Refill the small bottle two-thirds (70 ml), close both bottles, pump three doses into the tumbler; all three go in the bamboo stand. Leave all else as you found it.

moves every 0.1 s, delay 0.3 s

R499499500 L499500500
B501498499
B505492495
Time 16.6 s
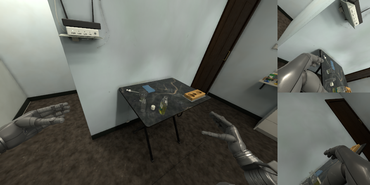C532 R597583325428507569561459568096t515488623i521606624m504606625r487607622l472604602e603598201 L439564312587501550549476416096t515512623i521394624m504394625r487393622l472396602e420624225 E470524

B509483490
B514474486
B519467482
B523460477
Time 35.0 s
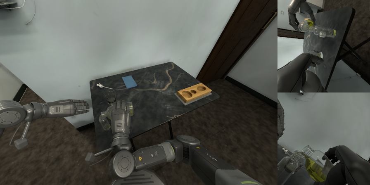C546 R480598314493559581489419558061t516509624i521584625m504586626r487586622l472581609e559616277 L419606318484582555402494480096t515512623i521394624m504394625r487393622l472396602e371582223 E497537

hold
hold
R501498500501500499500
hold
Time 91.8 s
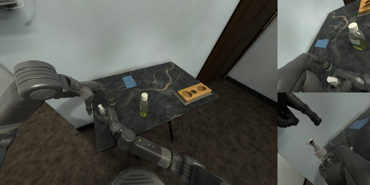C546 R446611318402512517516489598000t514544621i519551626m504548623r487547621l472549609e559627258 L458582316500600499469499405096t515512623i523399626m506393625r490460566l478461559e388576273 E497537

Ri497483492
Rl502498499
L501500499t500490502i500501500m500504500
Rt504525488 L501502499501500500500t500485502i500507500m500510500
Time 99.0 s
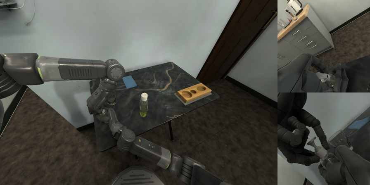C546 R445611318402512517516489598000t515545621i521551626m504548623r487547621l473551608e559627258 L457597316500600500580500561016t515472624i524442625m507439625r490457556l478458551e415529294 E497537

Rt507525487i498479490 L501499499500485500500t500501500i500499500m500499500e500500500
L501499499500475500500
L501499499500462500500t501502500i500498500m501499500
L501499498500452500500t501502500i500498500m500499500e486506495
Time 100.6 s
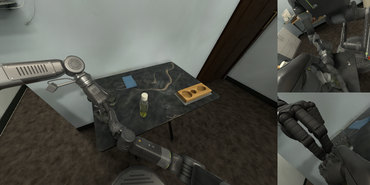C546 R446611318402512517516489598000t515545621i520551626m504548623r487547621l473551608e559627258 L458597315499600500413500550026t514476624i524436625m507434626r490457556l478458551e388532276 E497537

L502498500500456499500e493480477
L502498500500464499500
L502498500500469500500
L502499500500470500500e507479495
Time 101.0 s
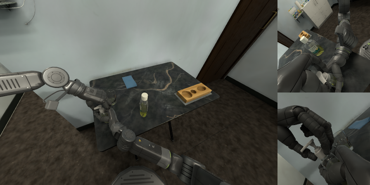C546 R446611318402512517516489598000t515545621i520551626m504548623r487547621l473551608e559627258 L458597315499600500402499481026t515476624i524436625m507434626r490457556l478458551e379529263 E497537

L502499499500469500500e504488497
L501499500500473500500t500500499e500500500
L501498501500483500500
hold
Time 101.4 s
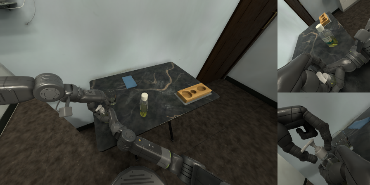C546 R446611318402512517516489598000t515545621i520551626m504548623r487547621l473551608e559627258 L458597316500600500421500439024t515475624i524436625m507434626r490457556l478458551e381520258 E497537

Lt500501500
L501499499
Lt500502501i500501500m499502500r500502505l501502504
Lt500502501i500504500m499506500r500503510l501503509
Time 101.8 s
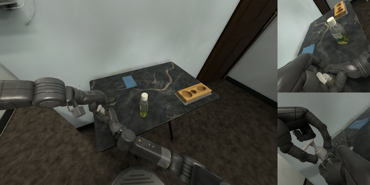C546 R446611318402512517516489598000t515545621i520551626m504548623r487547621l473551608e559627258 L458597316500600500438500421025t515475623i524436625m507434626r490457556l478458551e381520258 E497537

Lr500502509
Li500505500m500506499
Li500505500m500506499
Li500505500m500501499
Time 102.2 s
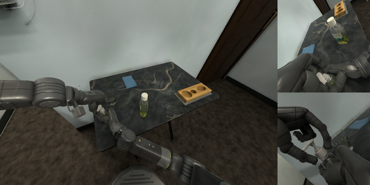C546 R446611318402512517516489598000t515545621i520551626m504548623r487547621l473551608e559627258 L458597316500600500438500422025t515477624i524437625m506436626r490459561l479460554e381520258 E497537

Li500505500
Lt501492499i499503499m500504498
Lt502483496i498506497m500509497r500500497l500500498
Lt502480495i497508496m500510496l501500497
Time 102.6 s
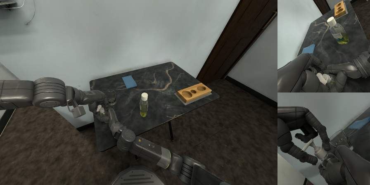C546 R445611318402512517516489598000t515545621i520551626m504548623r487547621l473551608e559627258 L458597316500600500438500422021t515478624i524443626m506440626r490460566l479461560e381520258 E497537

Li498509496r500500497
L501499499500508500500i498510497m499511496r500500497l501499497e494510498
L501499499500519501500r500500497e491519499
L500499499500528500500l500500498e488529499
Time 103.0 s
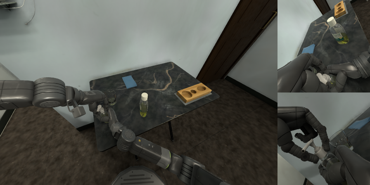C546 R445611318402512517516489598000t515545621i520551626m504548623r487547621l473551608e559627258 L458597316500600500438500422016t515474624i524444625m507441625r490460564l479461558e381520258 E497537

L500499499500533500500t500481495i498509496r500499497l500500498e488536502
L500499499500536500500l500500498e492539508
L500499498501540500500t499478493i498511495m499511494r500499497l500499498e499535513
L500500498500546500500t499481494i498509496m500510495l500499498
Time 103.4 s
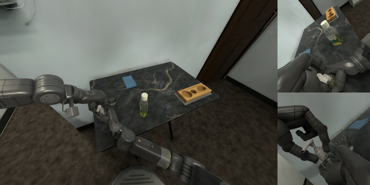C546 R445611318402512517516489598000t515545621i520551626m504548623r487547621l473551608e559627258 L458597316500600500423500436016t516474624i524444625m506442625r490460561l479460555e378526258 E497537

L500499499500551500500t499477493i497511496m500512494r500499498
L500499499500555500500t499475491i497512495m500513493l500499499e521509534
L500499499501556500500r500499499l500499499
L500499499501556500500t499475492r500499499e531502538
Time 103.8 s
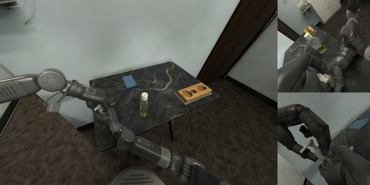C546 R445610318402512517516489598000t515545621i520552626m504548623r487547621l473551608e559627258 L458596315500600500401500484015t516474624i524445625m505442625r490459558l478460552e377538263 E497537

L500499500500555501500m499514493
L500499500500555501500e537497535
L500499501501555501500e537494531
L500499500501555501500e536490526
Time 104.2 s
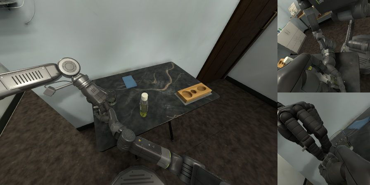C546 R446611318402512517516489598000t515545621i520552626m504548623r487547621l473551608e559627258 L458597315501600500417500555015t516473624i524444625m506442625r490458556l478458551e387542276 E497537

L500499501501556501500
L500499501501556501500e535479518
L500499501501555501500e534472514
L500499501502555502500e530470509
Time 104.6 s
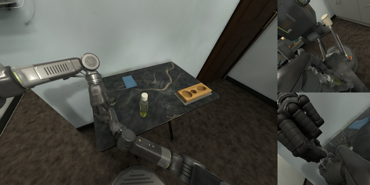C546 R446611318402512517516490598000t515545621i520552626m504548623r487547621l473551608e559627258 L457597314501600500476500597015t515473624i524444625m507442625r490457556l478458551e400540288 E497537

L500499502501550501500e524475505
L500499502501542501500
L501499501501528501500
L501499500502514501500
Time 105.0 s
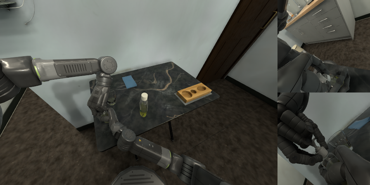C546 R446611318402512517516490598000t515545621i520552626m504548623r487547621l473551608e559627258 L457597315501600500548500588015t515473624i524444625m507442625r490457556l478458551e412532293 E497537

Li497511496
hold
hold
L501499501501498500500t499487497i499506498m499508497
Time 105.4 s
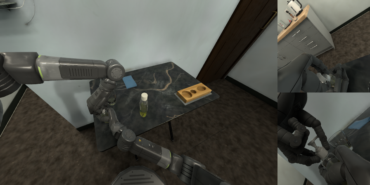C546 R446611318402512517516489598000t515545621i520552626m504548623r487547621l473551608e559627258 L457597315500600499579500561015t515473624i524444625m507442625r490457556l478458551e415529294 E497537

L501499501501494500500t500501500i500500499m500501500
L501499500501485500500i500499500m500499500
L500499500501475501500t500502500i500499500m500499500e497501499
L500499499501462501500t500502500i500499500m500499499
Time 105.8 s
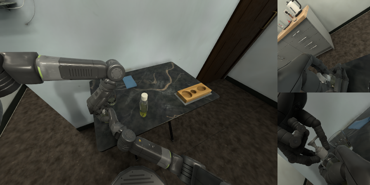C546 R446611318402512517516489598000t515545621i520552626m504548623r487547621l473551608e559627258 L457597315500600499579500561015t515473624i524444625m507441626r490457556l478458551e415529294 E497537

L500499499501452500500t500503500i500498500m500498499e488502495
L501499499501447500500t500505500i499490499m500493499r500500503l500501503
L501499499501445500500t500503500i499488499m500492499r500501504
L501500498500446500500t500501500i498490499r500502507l501502506e472505485
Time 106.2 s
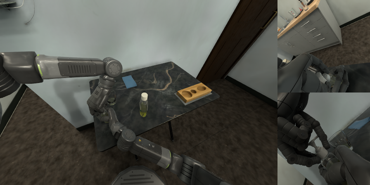C546 R446611318402512517516489598000t515545621i520552626m504548623r487547621l473551608e559627258 L457597315500600500557500582020t515475624i525442626m507438626r490457556l478458551e414529294 E497537

L501499498500446500500i499497500m499499500
L501498498500446500500i500501500r500500504l500500503e466499475
L501499499500446500500t501499500r500500502l500500502
L501499499500446500500t501498500m500501500r500500502l500500502
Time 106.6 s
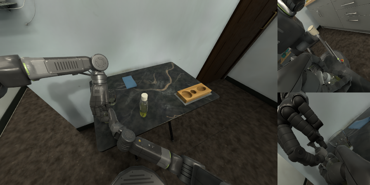C546 R445611318402512517516489598000t515545621i520552626m504548623r487547621l473551608e559627258 L457598315500600500487500599033t515479624i524431625m507431625r490459560l478460554e405532290 E497537

L502499499501446499500l501501502
L502498499501446500500i500501501r500500502
L502499499500446500500t500498500
L502498500500448500500t500497500
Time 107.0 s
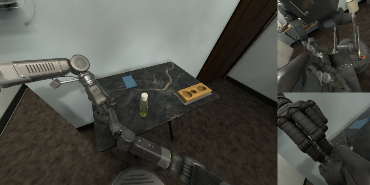C546 R445611318402512517516489598000t515545621i520552626m504548623r487547621l473551608e559627258 L458597315499600500424500565032t515479624i524431625m506432625r490459564l478460558e392532279 E497537

L502499500501450499500
L502498500501456499500
L502498499500463499500
L502498500500467500500e502482491
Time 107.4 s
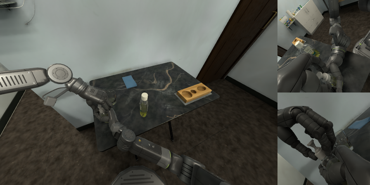C546 R446611318402512517516489598000t515545621i520552626m504548623r487547621l473551608e559627258 L458597315499600500400499497029t515476624i524432626m506432625r490459566l479461560e381531266 E497537

L502499499500468500500r500501500e502487494
L501500499500469500500t500499500e500498498
L500500500500474500500e499505501
L500499501500485500500r499500500
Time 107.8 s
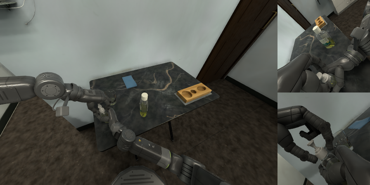C546 R446611318402512517516489598000t515545621i520552626m504548623r487547621l473551608e559627258 L458597316500600500415500447028t515475624i524432626m506432625r490459566l479461560e379524259 E497537

Rt508524488
hold
hold
Lt500496500i500506500m500505500
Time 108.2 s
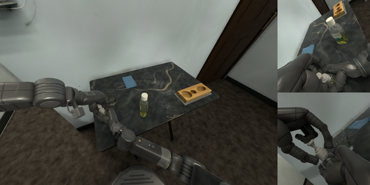C546 R446611318402512517516489598000t515545621i520552626m504548623r487547621l473551608e559627258 L458597316500600500438500422028t515475624i524432626m506432625r490460566l479461559e379524259 E497537

hold
Lt500501500i500506500m500505500
Li500507500m500505500
Li500506500m500505500
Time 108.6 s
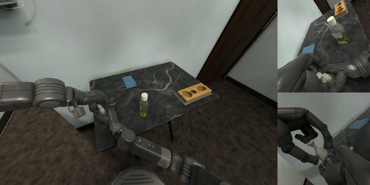C546 R446611318402512517516489598000t516545621i520552626m504547623r487547621l473551608e559627258 L458597316500600500438500421026t515474624i524433626m506433625r490460566l479461559e379524259 E497537

Li500507499m500505500
Lt500496499i499503498m500501499
Lt501484496i498507497m500505497r500499498l500500498
Lt502474493i497510496m500509495r501500497
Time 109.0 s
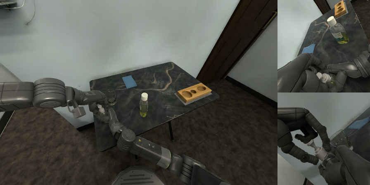C546 R446611318402512517516489598000t516545621i520552626m504547623r487547621l473551608e559627258 L458597316500600500438500421020t515475624i524441626m506439625r490460566l479461559e379524259 E497537

L501499499t503472491i497513495m499511494l501500497
L501499499500505500500i497514494m499512494r500500497e497507499
L501499499500515500500m499513494r500500497l501499497e494514498
L501499499500525500500t501477492i498513495m500511495e491522498
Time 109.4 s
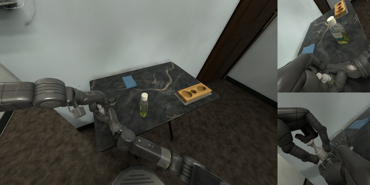C546 R446611318402512517516489598000t516545621i520552626m504547623r487547621l473551608e559627258 L458597316500600500438500421016t515473624i524443625m506440625r490460564l479461558e379524259 E497537

L501499499500532500500t500483495i499510497m500509497r500500497l500500498e492529502
L501499499500536500500t500482495l500500498e494532507
L500499499501541500500r500499497l500500498e499533511
L500499499501547500500t500481494l500499498
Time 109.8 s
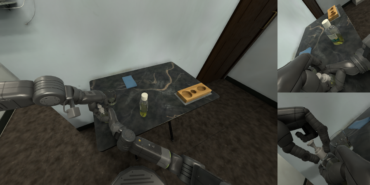C546 R445611318402512517516489598000t516545621i520552626m504547623r487547621l473551608e559627258 L458597315500600500426500433015t516472624i523443625m506441624r490460561l479460555e377528258 E497537

L500499499500550500500t500478493i498511496m500511495
L501500499500551500500t501476492i497513495m499512494r499499499l500499499
L501500499500551500500t501474491m499513494r499499499l500499499
L500499499501551500500
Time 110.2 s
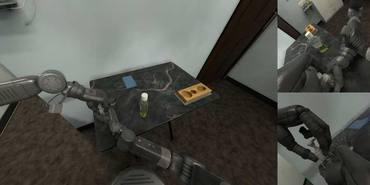C546 R446611319402512517516489598000t516545621i520552626m504547623r487547621l473551608e559627258 L458598315500600500402500481016t516472624i524443626m506440625r490459558l479460553e377541263 E497537

L500499500501545501500r500499499l500499499e526501531
L500499500500536501500t500475491i497513494
L500499500500523501500
L500499500500511501500
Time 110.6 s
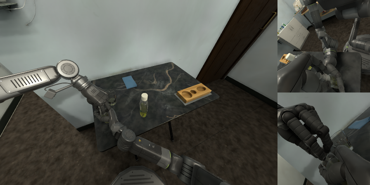C546 R446612319402512517516490598000t516545621i520552626m504547623r487547621l473551608e559627258 L458598315501600500412501547015t516472624i524443626m505440625r490458557l478459551e385545275 E497537

hold
hold
hold
Rt506524488i499478489 L501499500501507500500
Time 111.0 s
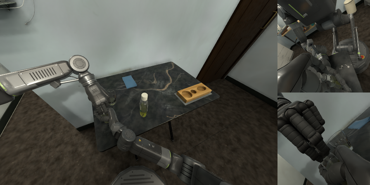C546 R446611318402512517516490598000t516545622i520552626m504547623r487547621l473551608e559627258 L458597315501600500434501575015t515472624i523443625m505440625r490458556l478458551e391545281 E497537

L501499500501515500500
L501499500500520501500e514497512
L501499500500521501500
L501499500500521501500
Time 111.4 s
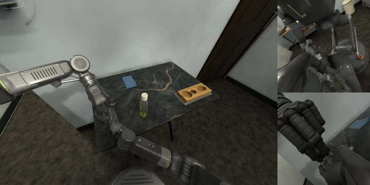C546 R446611318402512517516490598000t516545621i520552626m504547623r487547621l473551608e559627258 L457597315501600500436500577015t516472624i523443625m505440625r490458556l478458551e392545282 E497537

L501499499500521500500
L501499499500521500500t499475491r500499500
L501499500501521500500e513497509
L501499500501521501500
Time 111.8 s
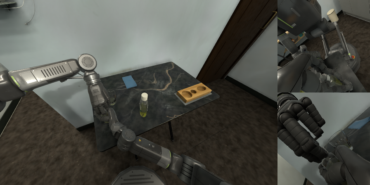C546 R446611318402512517516490598000t515545621i520551626m504547623r487547621l473551608e559627258 L457597315500600500459500591015t515472624i523443625m505440625r490458556l478458551e397544286 E497537

L501499500501520501500
L501499500500516501500e510496506
L501499500500511501500
L500499499500508501500t496476491e506494503
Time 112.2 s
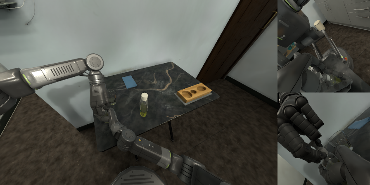C546 R446611318402512517516490598000t515545621i520551626m504547623r487547621l473551608e559627258 L457598315501600500486500599015t516472624i523442626m505441625r490457556l478458551e401544290 E497537

L500499499500507500500
L501499499500507500500e505493502
L501499500500507500500
L501499500500507500500e505493502
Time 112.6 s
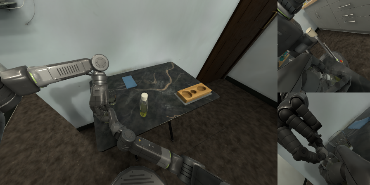C546 R446611318402512517516490598000t515545621i520551626m504547623r487547621l473551608e559627258 L457598315500600500503500600015t517471624i523442626m505441625r490457556l478458551e404542292 E497537

R501499499500500500500 L501499499500499500500t494476491
hold
hold
hold
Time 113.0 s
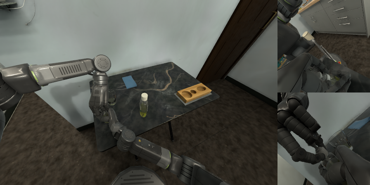C546 R445611318402512517516490598000t515545621i520551626m504547623r487547621l473551608e559627258 L457598315500600500512500599015t517471624i523442626m505441625r490457556l478458551e406540292 E497537

hold
L501499500500508500500t493476491i499515495
L501499500500516500500e510491504
L501499500500521500500e513484504
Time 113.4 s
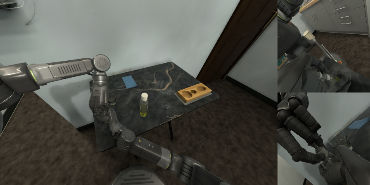C546 R446611318402512518516490598000t515545621i520551626m504547623r487547621l473551608e559627258 L457598315500600500508500600015t517471624i523442626m505441625r490457556l478458551e406540292 E497537

L501499499501520501500t492476491i497512496e512483503
R501499499500500500500 L501499499500493500500e495508499
hold
hold
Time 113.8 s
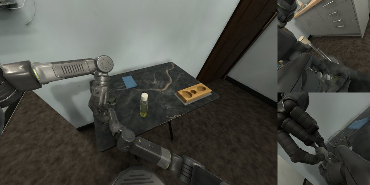C546 R446612318402512518517490598000t515545621i520551626m504547623r487547621l473551608e559627258 L457598315501600500524500597014t517471624i526444626m505441625r490457556l478458551e408537293 E497537

Lt496477492i497510496m500515493
R501498499
Rt503512495i499489495m500498499 Lt498488497i498505498m500508497
Rt501500500i500499500m500499500 Lt500499500i501500500m501500500
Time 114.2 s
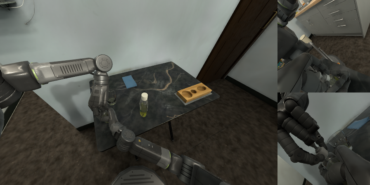C546 R446611318402513518517490598000t515545621i520551626m504547623r487547621l473551608e559627258 L457597315501600499518500598014t513471624i525444626m505440626r490457556l478458551e407538292 E497537

Rt500499500i500501500m500501500r500501500l500501500 Lt500501500i500499500m500499500
Rt500499500i500501500m500502500r500502500l500502500 Li500498500m500498500
Rt500499500i500501499m500503500r500503500l500503500 Lt499501500i499498500m500498500
Rt500498500i500502499m500503500r500504500l500504500 Lt499502500i500498500m500497500
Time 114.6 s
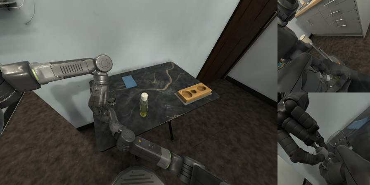C546 R446611318402512518517490598000t515545622i520553626m504548623r487547621l473551608e559627258 L457597315501600500518500598015t514472624i525444626m505440626r490457556l478458551e407538292 E497537

Rt499488501i500513500m500509500r500513500l499508500 Lt499508499i500488499m500490499r500502503l500501503
Rt499477502i500513499m500514501r500518501l499512501 Lt500515499i499482499m501487499r500503504
Rt500476502i500518499m500518501r500520501l499516501 Lt501513500i499483500m501487500r500502507l501502506
Rt500478502i501516500m500519502r500519500l500520501 Lt501507501i499490500l500501503
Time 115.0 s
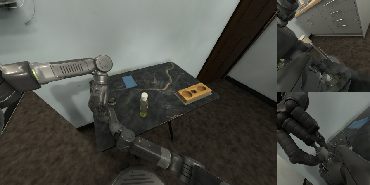C546 R446611318402512518517490598000t516543622i520555626m504550623r487550621l473554608e559627258 L457597315501600500518500598020t514474624i525441626m505437626r490457556l478458551e407538292 E497537

Rt500481501i501518501m500519502r500519500l498522500 Lt501500501i499496500r500501503l500500503
Rt500481500i501518500m500519501r500515500l500520499 Lr500500502l500500502
Rt500481500i500518500m500521500r500518500l501517496 Lt500497500r500500502
Rt500482499i500514500m500522499r500520500l502514495 Lr500500502
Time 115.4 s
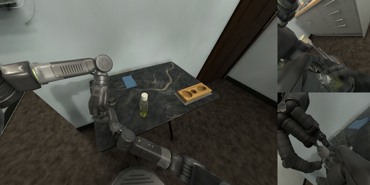C546 R446611318402512518517490598038t515518624i520574625m504569625r487572622l472572610e559627258 L457597315501600500519500598050t514488624i524423626m506423625r490460563l478460556e407538292 E497537

Rt500487499i500514499m500519500r500519499l501510495 Lt500499500l501500501
Lr500500501
Ri500506499l499506497
Rr500502500l499505497 Ll500501501
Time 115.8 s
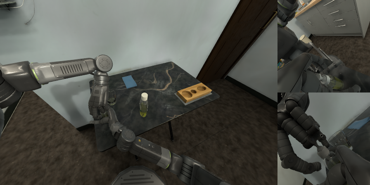C546 R446611318402512518517490598086t515495625i521597626m504594626r487595622l473594607e559627258 L457597315501600500519500598048t515485624i524422625m506422626r490460565l478460558e407538292 E497537

hold
hold
hold
hold
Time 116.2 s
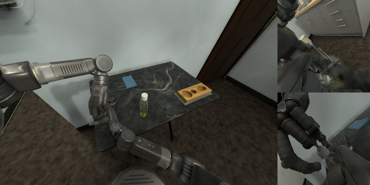C546 R446611318402512518517490598096t515488623i521605625m504606626r487606621l472602604e559627258 L457597315501600500519500598048t515485624i524422625m506422626r490460566l479460559e407538292 E497537

hold
hold
R506499498 L501491499e501493499
R515498497 L501477499e503479497
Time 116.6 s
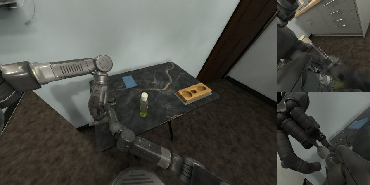C546 R446611318402512518517490598096t515488623i521604625m504606626r487607621l472601604e559627258 L457597315501600500519500598048t515485624i524422625m506422626r490460566l479461559e407538292 E497537

R526498495 L498465497500496500500e500474494
R534497494 L494459492499489501500e491479489
R537494494499501498500 L489466489496478501500e481487484
R537487496498504494500 L488477489494465500500e475493481
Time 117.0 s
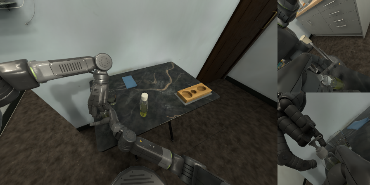C546 R448611318402512518517490598096t515488623i521604625m504606626r487607621l473601604e561627257 L457594315501600500518500598048t515485624i524422625m506422626r490460566l479461559e408535292 E497537

R533481499495507489500 L488488491493456499500e468502477
R527476504493510484500 L490493492493453499500e464511474
R521477511491511481500 L491494493493453498500e463512470
R518481520490512480500 L492495493493452497500e462510464
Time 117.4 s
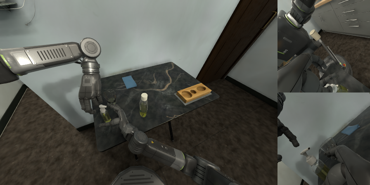C546 R461609316403516520519491598096t515488623i521604625m504606626r487607621l472601604e574626258 L453582312501600496491504599048t515485624i524422625m506422626r490460566l479461559e401529286 E497537

R513486529490511482500 L493495493494453496500e462507458
R508489537492509485500 L494495494494453495500e463510453
R502490540494506490500 L494495494495454494500e466512449
R498490540496504494500e483481525 L495496494496455494500e470514446
